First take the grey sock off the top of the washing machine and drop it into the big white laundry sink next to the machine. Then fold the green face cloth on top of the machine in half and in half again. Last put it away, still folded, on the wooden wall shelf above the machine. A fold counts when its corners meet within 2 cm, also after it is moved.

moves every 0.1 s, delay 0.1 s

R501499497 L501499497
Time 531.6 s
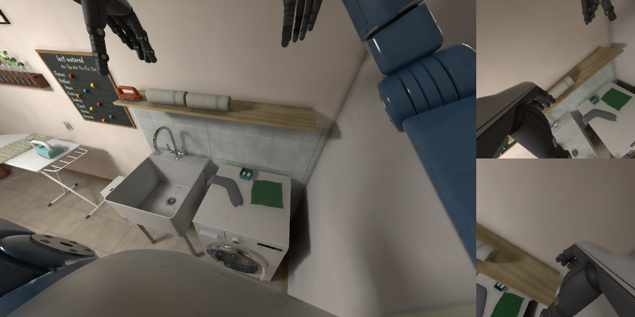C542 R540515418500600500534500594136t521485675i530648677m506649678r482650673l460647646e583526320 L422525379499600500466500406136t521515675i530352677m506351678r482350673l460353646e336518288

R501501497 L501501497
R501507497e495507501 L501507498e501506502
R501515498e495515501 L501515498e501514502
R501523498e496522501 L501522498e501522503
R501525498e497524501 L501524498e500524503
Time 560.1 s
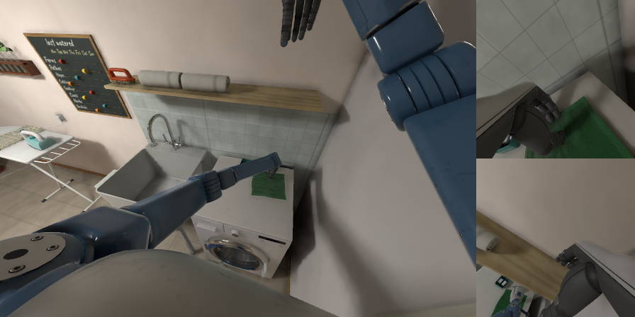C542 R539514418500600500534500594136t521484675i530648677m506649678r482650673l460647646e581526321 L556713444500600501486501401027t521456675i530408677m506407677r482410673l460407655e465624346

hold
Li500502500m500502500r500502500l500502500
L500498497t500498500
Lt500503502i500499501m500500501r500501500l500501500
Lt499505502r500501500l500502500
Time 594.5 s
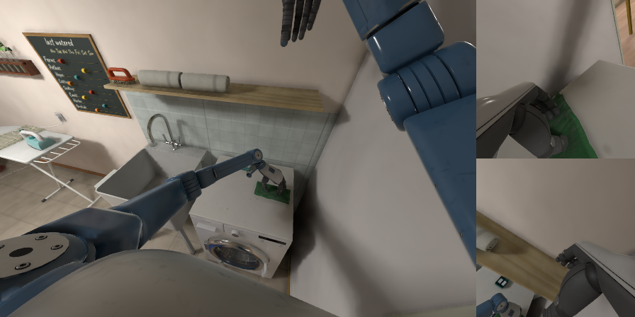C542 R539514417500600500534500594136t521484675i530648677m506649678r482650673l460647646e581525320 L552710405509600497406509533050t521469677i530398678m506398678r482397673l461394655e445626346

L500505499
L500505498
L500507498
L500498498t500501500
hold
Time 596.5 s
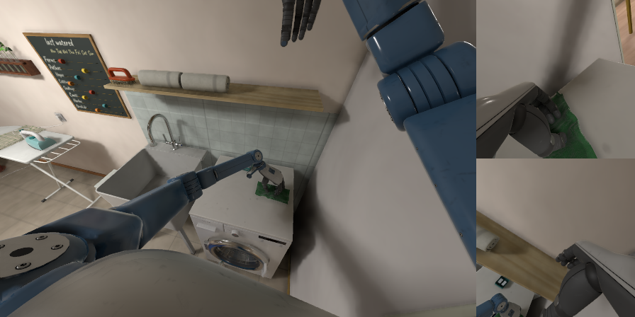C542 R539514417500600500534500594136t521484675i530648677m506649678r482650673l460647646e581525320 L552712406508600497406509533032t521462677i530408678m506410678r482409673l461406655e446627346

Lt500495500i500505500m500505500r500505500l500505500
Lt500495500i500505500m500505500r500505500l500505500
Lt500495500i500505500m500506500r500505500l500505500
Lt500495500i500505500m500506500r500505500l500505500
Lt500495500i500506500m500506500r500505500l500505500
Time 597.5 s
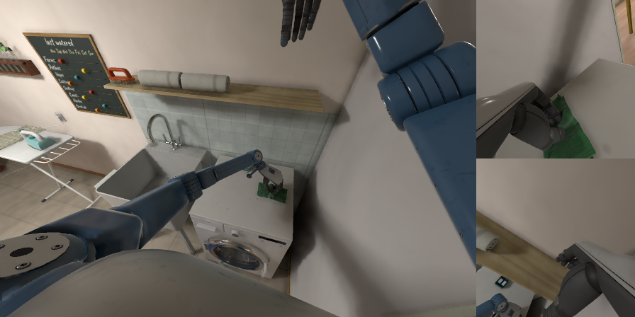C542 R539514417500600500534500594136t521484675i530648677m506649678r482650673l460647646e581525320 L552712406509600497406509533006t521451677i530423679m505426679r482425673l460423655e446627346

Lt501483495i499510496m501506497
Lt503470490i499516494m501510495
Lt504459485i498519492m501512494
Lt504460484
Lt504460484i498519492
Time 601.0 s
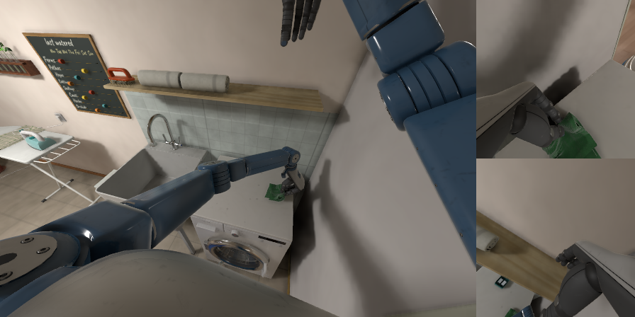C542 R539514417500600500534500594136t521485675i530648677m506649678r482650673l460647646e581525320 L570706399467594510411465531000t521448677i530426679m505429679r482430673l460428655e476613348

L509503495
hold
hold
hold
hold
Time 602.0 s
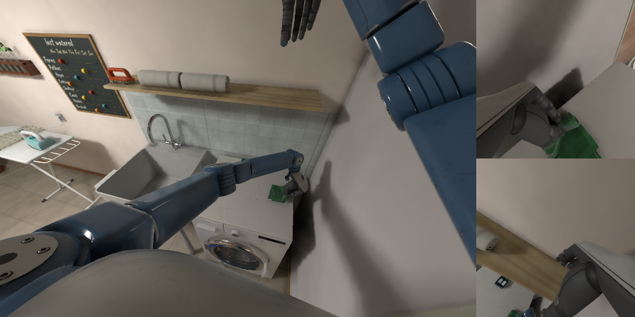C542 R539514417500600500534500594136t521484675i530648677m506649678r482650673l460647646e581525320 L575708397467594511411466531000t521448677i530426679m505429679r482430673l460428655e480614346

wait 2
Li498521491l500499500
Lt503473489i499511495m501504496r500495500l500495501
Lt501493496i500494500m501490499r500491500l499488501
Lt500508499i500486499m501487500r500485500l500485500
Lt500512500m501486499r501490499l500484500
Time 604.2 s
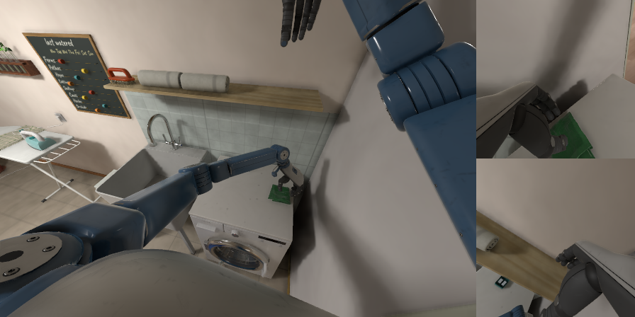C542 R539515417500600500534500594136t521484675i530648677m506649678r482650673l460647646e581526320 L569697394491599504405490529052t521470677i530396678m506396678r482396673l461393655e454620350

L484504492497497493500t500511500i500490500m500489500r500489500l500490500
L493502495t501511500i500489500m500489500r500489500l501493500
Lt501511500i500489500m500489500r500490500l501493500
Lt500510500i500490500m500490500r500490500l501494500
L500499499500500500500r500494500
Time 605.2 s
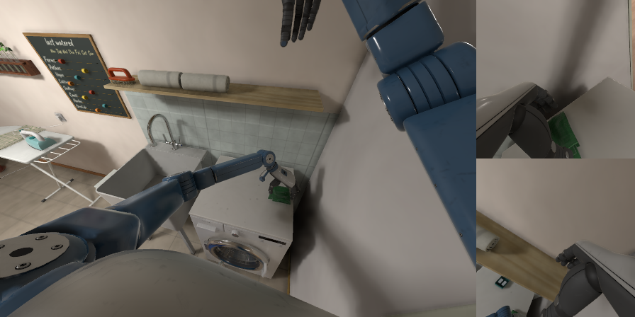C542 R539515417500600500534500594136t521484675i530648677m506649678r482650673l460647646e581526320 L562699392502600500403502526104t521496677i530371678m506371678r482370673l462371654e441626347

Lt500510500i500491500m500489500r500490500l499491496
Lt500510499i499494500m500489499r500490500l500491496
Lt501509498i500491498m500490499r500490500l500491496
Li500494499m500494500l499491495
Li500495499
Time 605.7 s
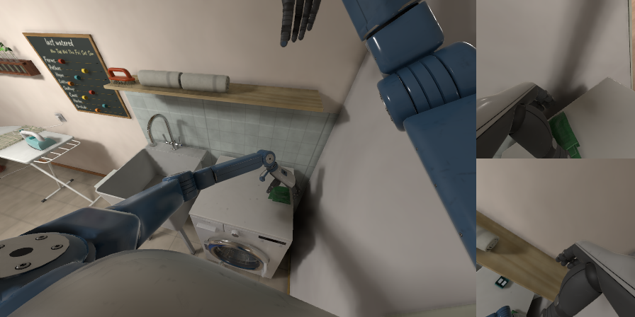C542 R539515417500600500534500594136t521484675i530648677m506649678r482650673l460647646e581526320 L562699392502600500403502526136t521513676i530356678m506354678r482353673l461359649e441626347

Lt500501500
hold
hold
L503507500500499501500t500493502i500502501m500502500r500502500l499501500
L505515501500498501500t500495501i500505501m500505500r500505500e515501499
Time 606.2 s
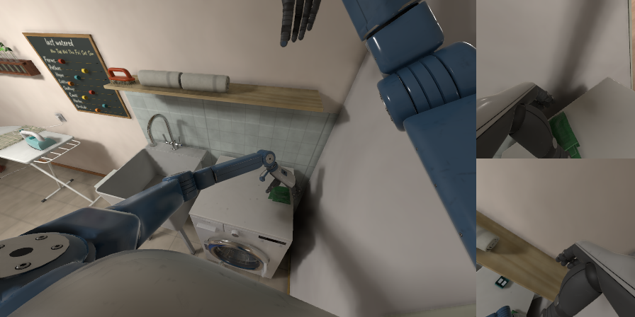C542 R539515417500600500534500594136t521484675i530648677m506649678r482650673l460647646e581526320 L562699392502600500403502526136t521516675i530351677m505351678r482350673l461357648e441626347

L505519501500497501500i500504501
L504517502t500498500i500504500m500505500r500504500l499496498
L503515499500499500500t500495501i500503501m500501500r500503500
L501512499t500499500i500501500m500501500r500500499
L500506499m500501500r500501500
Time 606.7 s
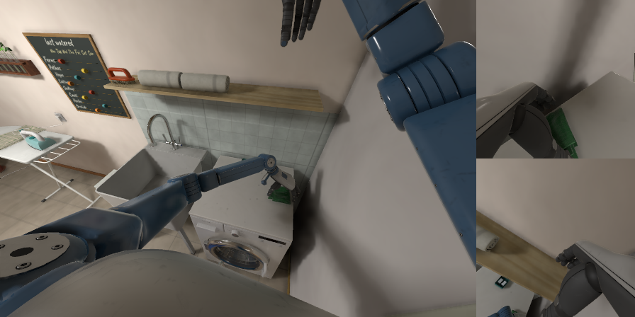C542 R539515417500600500534500594136t521484675i530648677m506649678r482650673l460647646e581525320 L564707393501600499403501523131t522510676i530358678m506357678r482356673l461362651e445628345

hold
Lr500501500
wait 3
L501499498
hold
hold
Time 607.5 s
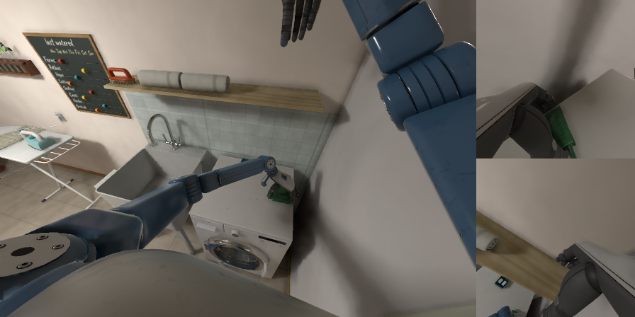C542 R539515417500600500534500594136t521484675i530648677m506649678r482650673l460647646e581525320 L564710393501600499403501522130t522509676i530358678m506358678r482357673l461361650e446628345

hold
L500499499t500498500r500502500l499498499
L500501500t500494501i500502500m500501500
L500503500t500498500i500501500
L500503499t500498500i500501500
L500502498t500502500m500501500
L500502498i500501500
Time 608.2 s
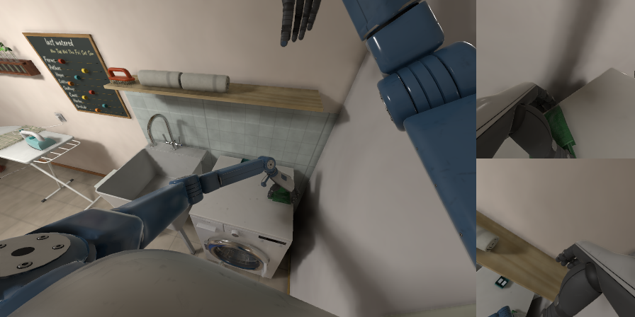C542 R539514417500600500534500594136t521484675i530648677m506649678r482650673l460647646e581525320 L564711393501600499403501522125t522505677i530359678m506359678r482359673l461362651e447629344

L500503499m500501500
L500503499
L500502499
L500502498
L500503498
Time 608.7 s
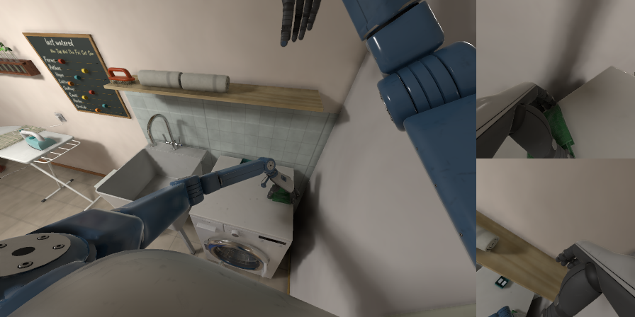C542 R539514417500600500534500594136t521484675i530648677m506649678r482650673l460647646e581525320 L564713393501600499403501522126t522507677i530360678m506360678r482359673l461362651e447629344

L500498498
Lt500499500
hold
hold
hold
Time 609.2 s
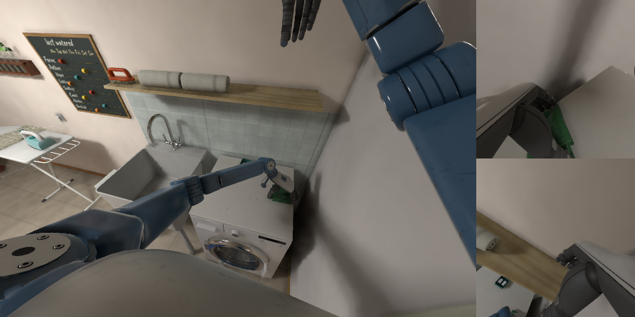C542 R539515418500600500534500594136t521484675i530648677m506649678r482650673l460647646e581526320 L564713393501600500403501522126t521507677i530360678m506360678r482359673l461362651e447629344

hold
L501499498500499500500t500497500i500502500m500503500r500502500l500499500
L501499497500498500500t500495501m500501500r500506500l500501501
L502499497500498500500t500499500i500500499m500501500r500501500
L502499497500498500500t500497500i500503500m500503500r500503500l500502501
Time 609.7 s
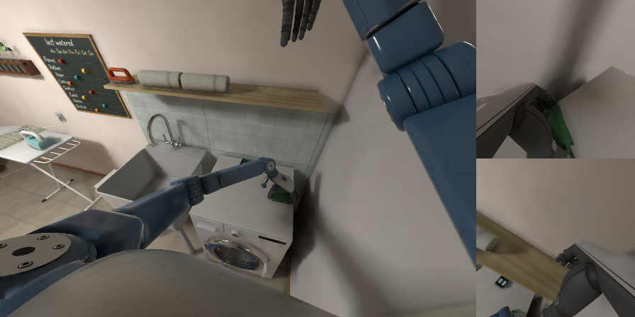C542 R539514417500600500534500594136t521484675i530648677m506649678r482650673l460647646e581525320 L564713393501600499402501521122t521505677i530362678m506361678r482362673l461362650e447630344

L503499497500498500500t500497500i500505500m500505500r500503500l500501500
L502499496500498500500t500496500i500506500m500505500r500505500l500501501
L502499497501498499500t500496500i500504500m500505500r500504500
L502499497501498499500t500496500
Lt500492501i500505501r500504500l500503501
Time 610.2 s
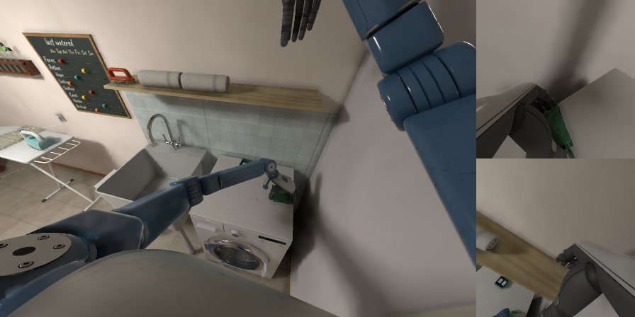C542 R539515417500600500534500594136t521484675i530648677m506649678r482650673l460647646e581525320 L565713392500600500402500518112t521501677i530368678m506367678r482367673l461366652e446630343

Lt501480501i500511501m500505500r500506500l499504502
Lt501477501i500513501m500506500r500506500l499504501
Lt501486500i500508500r500505500l499502501
Lt500496499i500505499m500506500r500506500l500505501
Li500504499m500507500r500508500l500508501
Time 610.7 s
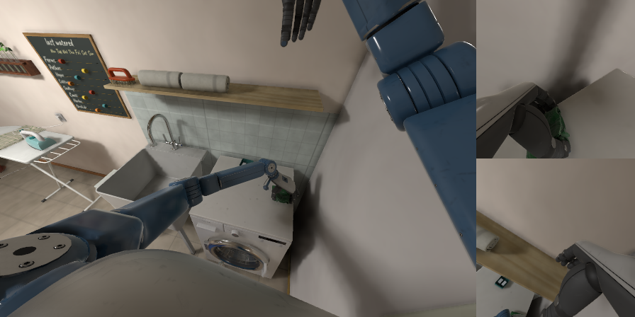C542 R539514417500600500534500594136t521484675i530648677m506649678r482650673l460647646e581525320 L566713392501600500401501517080t522480678i529382679m506374678r483375672l461372655e446630343

Li500504499m500507500r500510500l500510500
Li500504500m500506500r500510500l500509499
Lm500505500r500508500l500506499
Li500502500r500505500l500504500
Li500502500m500503500r500504500l500503500
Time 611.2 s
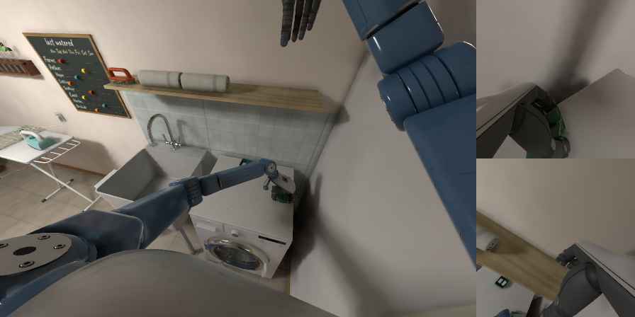C542 R539515417500600500534500594136t521484675i530648677m506649678r482650673l460647646e581525320 L566713392501600500401501517074t521480677i529387678m506383678r483387673l461386655e446630343

Ll500503500
Lt500501500i501500500m500501500r500501500l500501500
Lt500508500i500492500m500493500r500491501l500492501
Lt500517500i500481500m500483500r500479501l500481499
Lt500520500i500479500m500480500r500479501l501480497
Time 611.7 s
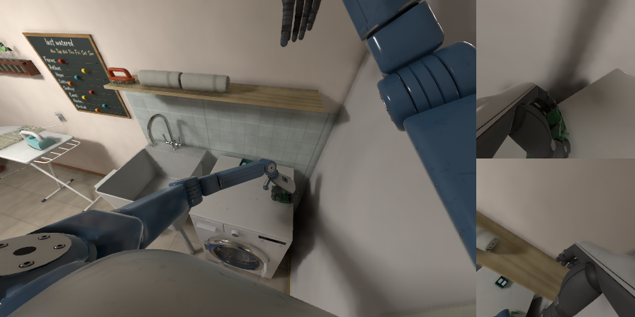C542 R539514417500600500534500594136t521484675i530648677m506649678r482650673l460647646e581525320 L566713392501600500401501517080t521484677i530384678m506382678r483386673l461383656e446630343

Lt500516500r500483499
Lt500511499i500494500
Lt500506499l500497499
hold
L501497499l499498499
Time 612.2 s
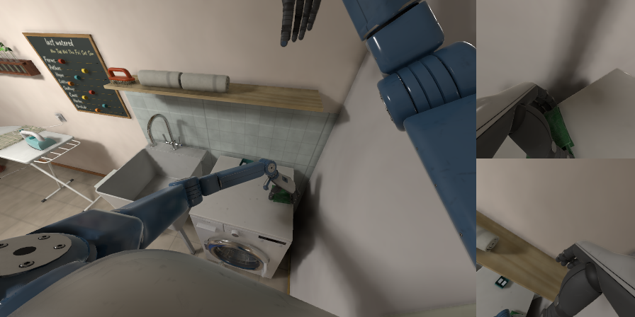C542 R539514417500600500534500594136t521484675i530648677m506649678r482650673l460647646e581525320 L566713392501600500401501517119t521505676i530365678m506365678r483365673l461366652e446630343

L501491498t501500500l499498499
L500484498t500499500
L500477499t500497501l500499500
L500475499t500496501
L500479499t500497500
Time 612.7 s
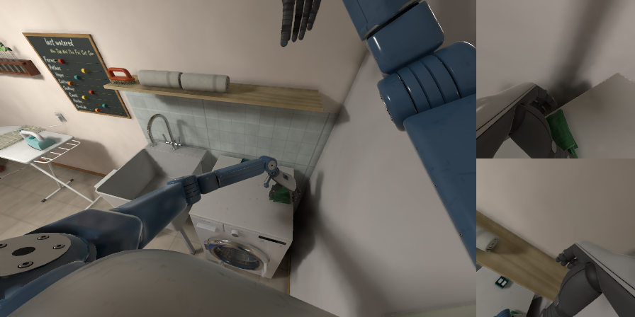C542 R539514417500600500534500594136t521484675i530648677m506649678r482650673l460647646e581525320 L566706392501600500401501517118t521504677i530365678m506365678r483365673l460363651e444629344

L500486498
L501492498
hold
hold
hold
L497504498503501499500t500496500i500502500m500503500r500502500l500502501
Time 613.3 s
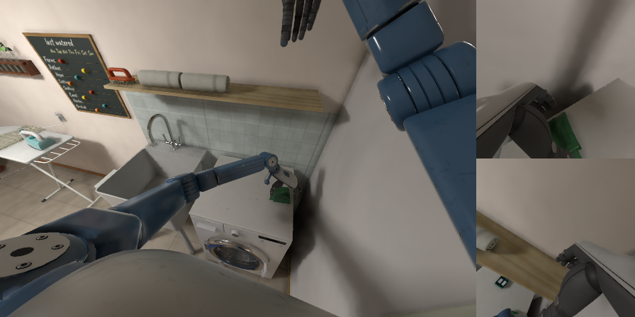C542 R539515417500600500534500594136t521484675i530648677m506649678r482650673l460647646e581525320 L566702392501600500401501517115t522502676i530365678m506365678r483365673l461363651e443627346

L494510497505501497500i500504500m500505500r500504500l500504502
L492514496506501496500m500504500
L493512497506502496500t500496501i500501500m500501500
L496507498504501498500t500499500i500501500m500501500
L499502498
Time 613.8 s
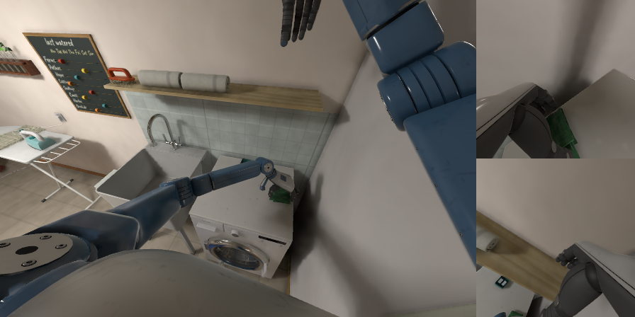C542 R539514417500600500534500594136t521484675i530648677m506649678r482650673l460647646e581526320 L563707392506599508402504519106t522496677i530369678m506369678r483368673l461367653e438631343

hold
hold
hold
L500501498
L500503498
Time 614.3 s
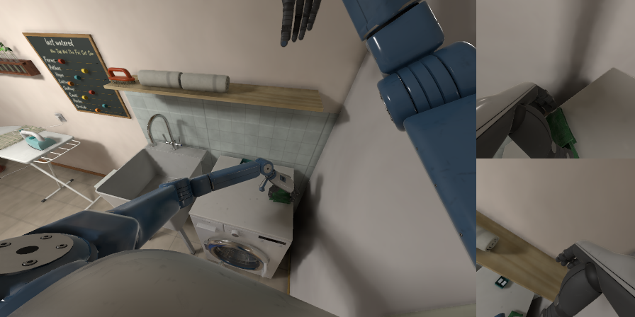C542 R539515417500600500534500594136t521484675i530648677m506649678r482650673l460647646e581525320 L563707392506599509402504519106t522497676i530369678m506370678r483369673l461367653e437631342

L500505498
L500505499
L500505499
L500504498
L501503498
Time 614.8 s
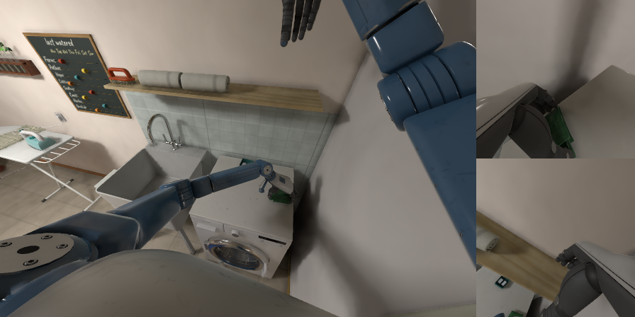C542 R539515417500600500534500594136t521484675i530648677m506649678r482650673l460647646e581525320 L563710392506599509402504519106t522497676i530369678m506370678r483369673l461367653e438632342

L501503498
L500503498
L500503498
L500502499
L501502499
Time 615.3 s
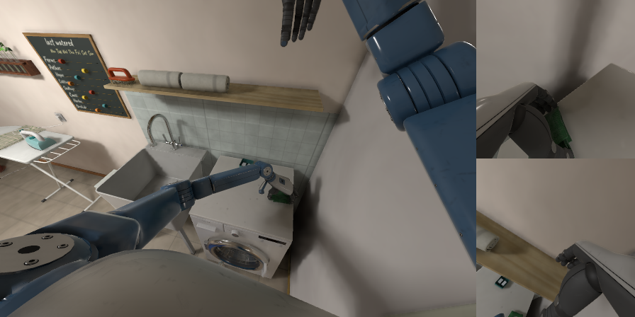C542 R539514417500600500534500594136t521484675i530648677m506649678r482650673l460647646e581525320 L563712391506599509402504519106t522497676i530369678m506370678r483369673l461367653e438633341

L500503499
L500503498t499498500i500501500m500502500r500501500
L500499499t500496501m500501500r500504500l500503501
Lt500492501i500503500m500502500r500506500l500505502
Lt500488501i500505501m500502500
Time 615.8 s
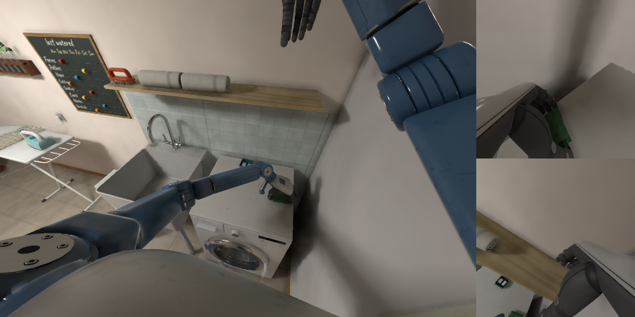C542 R539514418500600500534500594136t521484675i530648677m506649678r482650673l460647646e581526320 L563713392506599509402504519104t521496677i530370678m506371678r483371673l461369654e439633341

Lt500489500i500505500m500503500
Lt501491500i500504500m500503500r500502500l500502501
Lt501493500i500504500m500504500r500504500l500503500
Lt501494500i500504500m500504500r500505500l500501500
L501499498t500498500i500502500m500502500r500502500l500501500
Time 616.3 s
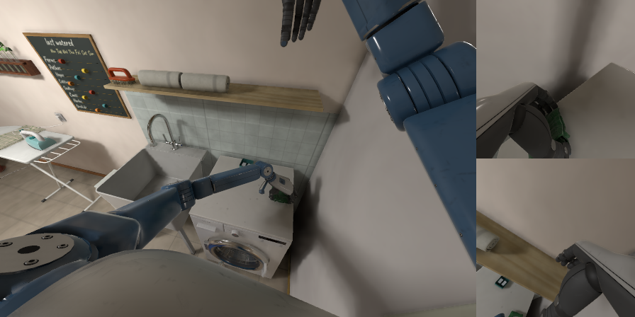C542 R539514418500600500534500594136t521484675i530648677m506649678r482650673l460647646e581526320 L563713392506599509402504519086t521484677i530377679m506376678r483377673l461375655e439633341

Lt500504500i500500499r500499500l500499500
L502500498t500509500i500497500m500499500r500496500
L502500498t500507500i500499500m500501500r500499500
Lt500506500
L500498498m500501500
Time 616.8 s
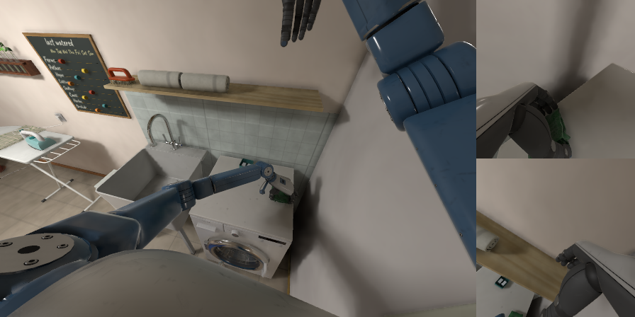C542 R539515418500600500534500594136t521484675i530648677m506649678r482650673l460647646e581525320 L564713391506599509402504519090t521488677i530377678m506377678r483376673l461374655e439633341

L500494498i500501500
L500488499t501498500m500501500r500503500l500503500
L501480499t501493500i500503500m500502500r500505500l500506500
L501476499t501488500i500505500m500503500
L501478498t500501500i500499500m500499500r500497500l500496500
